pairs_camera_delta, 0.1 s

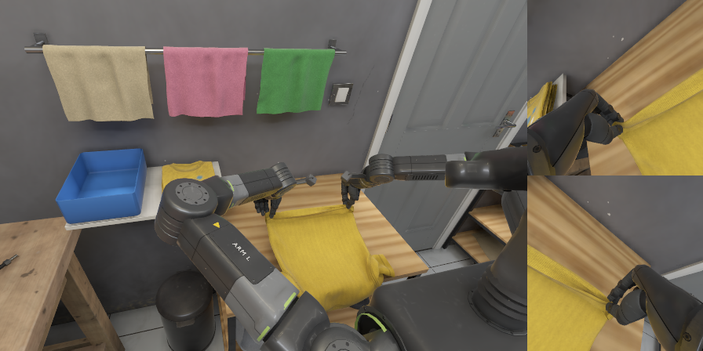R 300 99 984, -4 86 50, -25 -49 83, 0, tips 16 31 123, 20 46 124, 7 46 125, -12 47 122, -28 49 110. L 25 124 915, -4 86 51, 25 50 -83, 0, tips 14 -36 125, 23 -49 125, 4 -50 125, -12 -47 122, -27 -49 110. Base. Camera 731, 6 -81 -58

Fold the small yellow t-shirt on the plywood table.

R: position x=-6 y=+5 z=+24 rotation rx=+1.5 ry=-0.1 rz=+0.2 grip=-1 thumb thumb_x=+3 thumb_y=+27 thumb_z=-11 index index_x=-1 index_y=-15 index_z=-7 middle middle_x=-2 middle_y=-8 middle_z=-4 ring ring_x=+0 ring_y=+1 ring_z=+0 little little_x=+0 little_y=+0 little_z=+0 | L: position x=-5 y=+4 z=+24 rotation rx=+1.4 ry=-0.1 rz=+0.4 thumb thumb_x=+5 thumb_y=-31 thumb_z=-14 index index_x=-4 index_y=+18 index_z=-8 middle middle_x=+1 middle_y=+9 middle_z=-4 ring ring_x=+0 ring_y=+0 ring_z=+0 little little_x=+0 little_y=+0 little_z=+0 | base forward=+0 left=+0 turn_left=+0.0
